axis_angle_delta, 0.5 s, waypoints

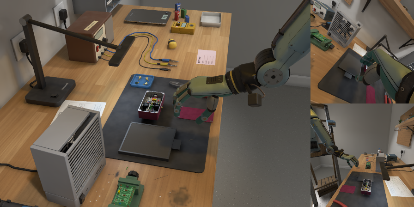R 766 250 121, 24 27 -93, 63 69 36, 45, tips 15 17 124, 21 77 126, 3 76 126, -13 78 122, -27 79 110. Camera 250 678 652, 68 -43 -60, -53 -85 0

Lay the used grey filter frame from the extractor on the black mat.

position: 0.0 0.1 -0.1; gripper: 4.5; thumb: 0.0 0.0 0.0; index: 0.0 0.0 0.0; middle: 0.0 0.0 0.0; ring: 0.0 0.0 0.0; little: 0.0 0.0 0.0
